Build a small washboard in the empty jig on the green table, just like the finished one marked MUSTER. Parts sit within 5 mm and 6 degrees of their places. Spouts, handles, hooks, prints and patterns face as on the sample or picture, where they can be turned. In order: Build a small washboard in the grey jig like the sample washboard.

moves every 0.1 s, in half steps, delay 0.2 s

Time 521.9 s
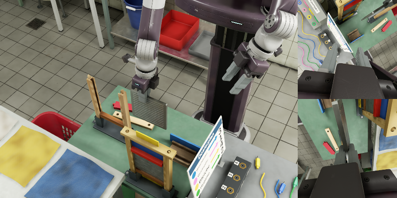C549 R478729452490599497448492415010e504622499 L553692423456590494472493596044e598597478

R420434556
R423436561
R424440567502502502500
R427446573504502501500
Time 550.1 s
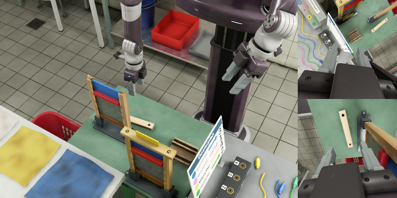C549 R476772491498600497454497411060e486649503 L553692423457590494472493596044e598597478

R516608499500498500500
R510608498502498498500
R501606496502498498500
R497590494
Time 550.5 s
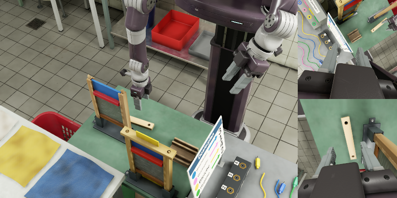C549 R480795491499600499456498410060e488672500 L553692423456590494472493596044e598597478

R497566496500498500500
R498536498
hold
hold
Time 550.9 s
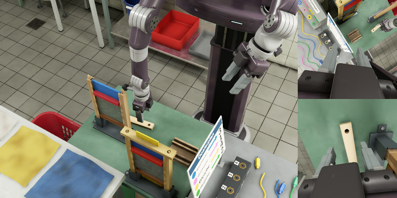C549 R480813490500600501458501409060e489687502 L553692423456590494472493596044e598597478

hold
hold
hold
R498522500498500500500
R496544501
